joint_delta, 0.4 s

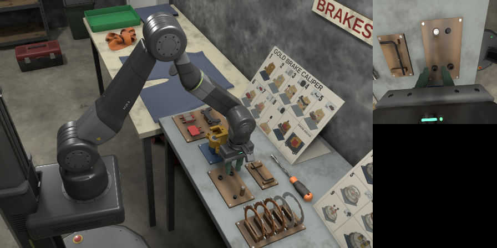R joints -2 47 87 0 47 -98, 568 -47 45, 0 0 -100, -98 -18 0, 31. Torso joints 490. Base. Camera 196 -799 970, 19 73 -66, 97 -23 2

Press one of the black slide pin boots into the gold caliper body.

R499506503501488500500 B500500500
